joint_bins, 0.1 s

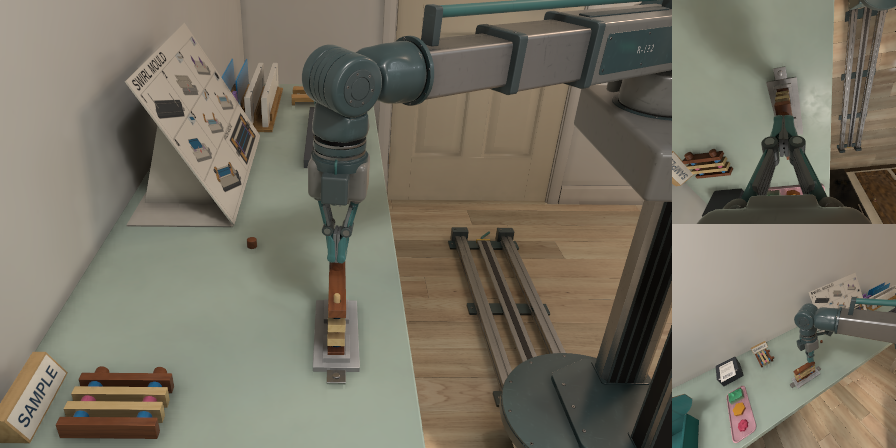R joints -34 93 133 129 0 -92 -48, 645 408 118, 1 1 -100, -99 13 -1, 0. Torso joints 681. Camera 649 1088 554, 0 -86 -50, -100 0 1

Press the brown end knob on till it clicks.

128 129 128 128 128 127 128 0 128
